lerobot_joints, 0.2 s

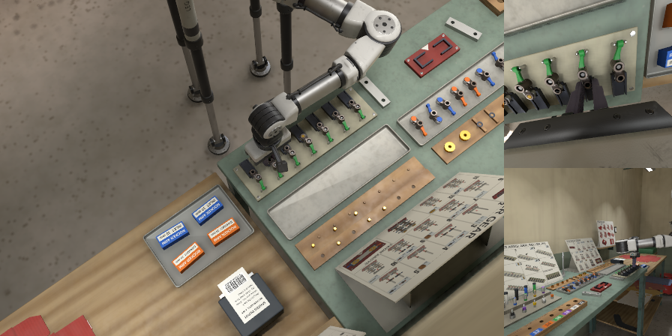R joints -44 81 91 122 -82 -94 -91, 626 -125 886, -1 0 -100, 22 -97 0, 16. Torso joints 668. Base. Camera 1161 -326 2236, -36 10 -93, 40 92 -5
{"j1.pos": -43.7, "j2.pos": 80.9, "j3.pos": 91.2, "j4.pos": 122.2, "j5.pos": -82.2, "j6.pos": -94.1, "j7.pos": -91.3, "grip.pos": 15, "t1.pos": 668.2, "forward.pos": 0.0, "left.pos": 0.0, "turn_left.pos": 0.0}

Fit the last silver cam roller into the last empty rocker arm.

{"j1.pos": -43.7, "j2.pos": 80.9, "j3.pos": 91.2, "j4.pos": 121.8, "j5.pos": -82.1, "j6.pos": -94.0, "j7.pos": -91.0, "grip.pos": 12, "t1.pos": 668.2, "forward.pos": -0.1, "left.pos": 0.0, "turn_left.pos": 0.0}
